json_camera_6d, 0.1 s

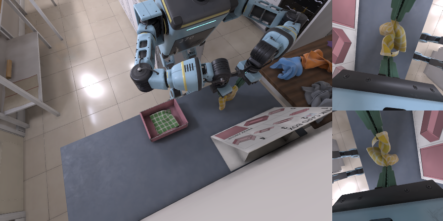R 274 -87 768, 32 31 89, 40 81 -43, 2. L 370 -128 787, -9 51 86, -39 -81 44, 2. Base. Camera 819, -6 -45 -89
{"right": {"position": [0.274, -0.087, 0.768], "rotation": [0.856, -0.499, -0.135, 0.403, 0.808, -0.430], "gripper": 0.002}, "left": {"position": [0.370, -0.128, 0.787], "rotation": [-0.914, 0.297, -0.275, -0.394, -0.809, 0.437], "gripper": 0.002}, "base": [0.000, 0.000, 0.000]}

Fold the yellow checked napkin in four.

{"right": {"position": [0.273, -0.094, 0.761], "rotation": [0.860, -0.495, -0.124, 0.403, 0.808, -0.429], "gripper": 0.000}, "left": {"position": [0.369, -0.134, 0.780], "rotation": [-0.914, 0.297, -0.275, -0.394, -0.809, 0.437], "gripper": 0.000}, "base": [0.000, 0.000, 0.000]}
